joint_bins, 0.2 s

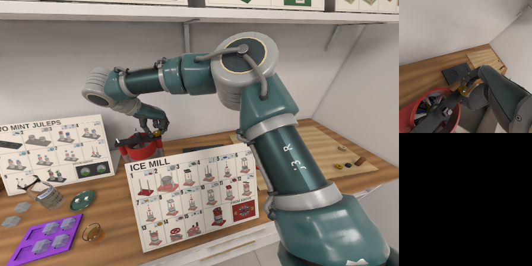R joints 122 1 -114 76 97 -102 127, 571 37 264, 0 0 -100, 45 -89 0, 23, tips 14 27 124, 24 65 126, 6 65 125, -10 43 56, -22 42 51. Torso joints 635. Base. Head -14 37. Camera 138 -22 570, 77 -20 -61, -25 -97 0

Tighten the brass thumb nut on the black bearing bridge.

131 143 133 152 110 149 98 68 128 126 128 128 129 128 128 130 128 128 128 128 128 128 128 128 128 128 128 128 128
